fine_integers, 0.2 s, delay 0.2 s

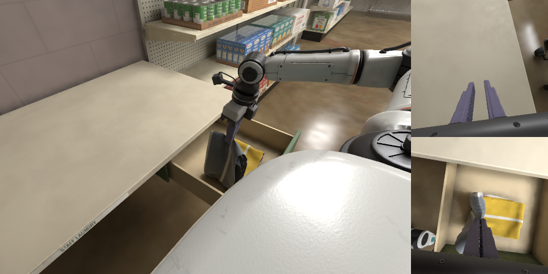R 360 -505 883, 17 -2 -98, 3 -100 2, 3. L 648 145 939, 7 -41 -91, -100 -3 -7, 22. Base. Head -52 42. Camera 121 -66 1332, 46 -59 -67, -79 -61 0
36013,-50485,88283,31088,444,2688,284,64841,14471,93894,20308,-20030,5025,2171,0,0,0,-9086,7329

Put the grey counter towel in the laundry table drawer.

36098,-52712,86409,31453,326,2747,0,64832,14460,93871,20309,-20029,5023,2171,0,0,0,-9084,7328
